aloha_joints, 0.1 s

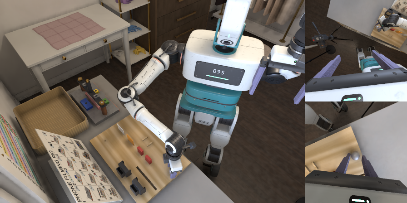R joints 71 27 -86 91 -107 85 126, 469 -101 50, 0 0 -100, 88 48 0, 47. L joints 162 33 -117 90 147 -109 52, 325 183 536, 0 0 -100, 0 -100 0, 128. Torso joints 384. Base. Camera 915 -40 1052, -63 -22 -75, -32 95 -1
[2.822, 0.576, -2.044, 1.564, 2.567, -1.898, 0.903, 1.00, 1.248, 0.463, -1.510, 1.581, -1.861, 1.491, 2.193, 0.37, 0.384, 0.000, 0.000, 0.000]

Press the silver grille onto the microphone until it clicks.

[2.822, 0.576, -2.044, 1.564, 2.567, -1.898, 0.903, 1.00, 1.233, 0.459, -1.518, 1.569, -1.875, 1.473, 2.189, 0.37, 0.384, 0.000, 0.000, 0.000]
